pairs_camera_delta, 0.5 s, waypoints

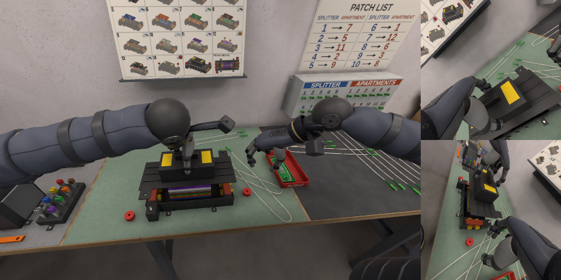R 157 75 512, 0 78 63, -89 -29 36, 42, tips 15 19 124, 23 76 125, 6 75 126, -9 41 66, -21 39 60. L -64 54 483, 0 78 62, 9 62 -78, 66, tips 15 -6 124, 24 -87 125, 7 -87 125, -10 -43 57, -22 -41 52. Base. Head -20 39. Camera 519, 0 -78 -62

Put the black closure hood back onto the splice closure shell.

R: position x=-1 y=+0 z=+0 thumb thumb_x=+0 thumb_y=+0 thumb_z=+1 index index_x=+0 index_y=+0 index_z=+0 middle middle_x=+0 middle_y=+0 middle_z=+0 ring ring_x=+0 ring_y=+0 ring_z=+0 little little_x=+0 little_y=+0 little_z=+0 | L: position x=+1 y=+4 z=+2 rotation rx=-0.2 ry=+0.2 rz=-0.1 grip=-15 thumb thumb_x=+2 thumb_y=-36 thumb_z=-6 index index_x=-2 index_y=+19 index_z=-2 middle middle_x=-1 middle_y=+17 middle_z=-3 ring ring_x=+0 ring_y=-1 ring_z=-1 little little_x=+0 little_y=-1 little_z=+0 | base forward=+0 left=+0 turn_left=+0.0
